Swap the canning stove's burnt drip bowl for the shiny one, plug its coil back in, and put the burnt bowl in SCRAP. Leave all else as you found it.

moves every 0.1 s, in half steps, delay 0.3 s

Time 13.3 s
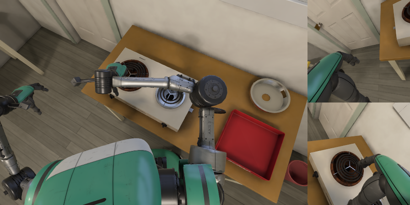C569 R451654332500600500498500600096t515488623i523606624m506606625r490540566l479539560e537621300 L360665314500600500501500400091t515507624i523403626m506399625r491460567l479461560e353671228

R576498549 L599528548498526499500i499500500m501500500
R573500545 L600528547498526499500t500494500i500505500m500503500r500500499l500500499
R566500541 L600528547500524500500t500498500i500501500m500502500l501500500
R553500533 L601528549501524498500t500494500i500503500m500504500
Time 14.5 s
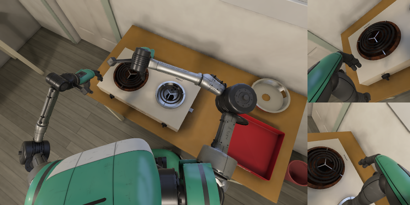C569 R478654349500600500498500600096t515488623i523606624m506606625r490540566l479539560e557624294 L418680342499600497453497412065t515493624i524413626m506413625r491460566l479461560e366672262

L591524546502522501500
L572520535502518501500
L552514526501514498500
L529506514501508498500
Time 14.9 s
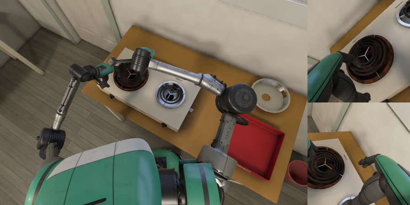C569 R478654349500600500498500600096t515488623i523606624m506606625r490540566l479539560e557624294 L435685350499600497440497420065t515493624i524413626m506413625r491460566l479461560e377673272

hold
hold
L498500499
hold
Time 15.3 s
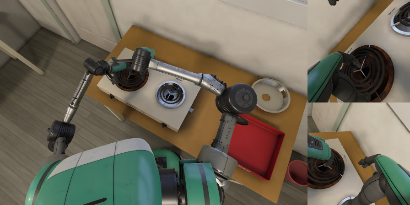C569 R478654349500600500498500600096t515488623i523606624m506606625r490540566l479539560e557624294 L447688356498600498432497427065t515493624i524413626m506413625r491460566l479461560e385673278

L496508500
L488526500500498500500
L484540500502496501500
L487544499
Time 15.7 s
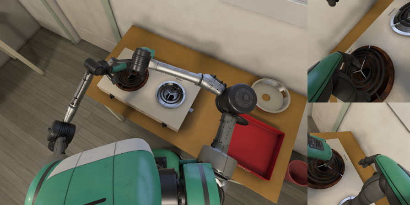C569 R478654349500600500498500600096t515488623i523606624m506606625r490540566l479539560e557624294 L447688356499600498432498426065t515493624i524413626m506413625r491460566l479461560e385673278

L492538498
L497534498
L500524500
hold
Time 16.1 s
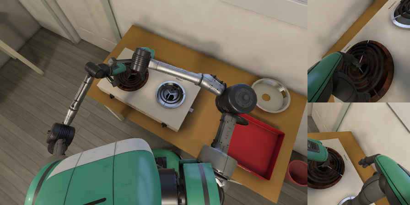C569 R478654349500600500498500600096t515488623i523606624m506606625r490540566l479539560e557624294 L444695356498600499434498425065t515493624i524413626m506413625r491460566l479461560e384675275

hold
hold
L499506497496500502500t500497500i500502500m500502500
L499504497493500505500t500495500i500504500m500505500
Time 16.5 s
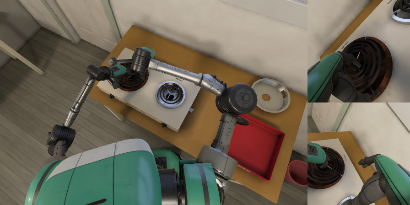C569 R478654349500600500498500600096t515488623i523606624m506606625r490540566l479539560e557624294 L444699356498600499434498425066t515494624i524413626m506413625r491460566l479461560e384677274

L501504498493500505500t500495500i500504500m500505500
Lt500495500i500504500m500505500
L503500499499500502500t500495500i500505500m500505500
L501500498499500502500t501495500i500505500m500505500
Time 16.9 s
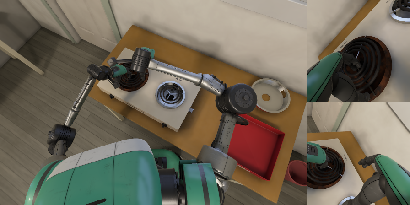C569 R478654349500600500498500600096t515488623i523606624m506606625r490540566l479539560e557624294 L444699356496600496434494425062t515492624i524415626m506415625r491460566l479461560e384676275

L500500500499500502500t501495500i500499500m500502500
L500498500499500502500t501494500i500503500m500503499
L501498498499500502500t501481498i499510499m500509498r499500498l500500498
L501498498497500501500t502469494i499517498m500515496r500500497l500500497
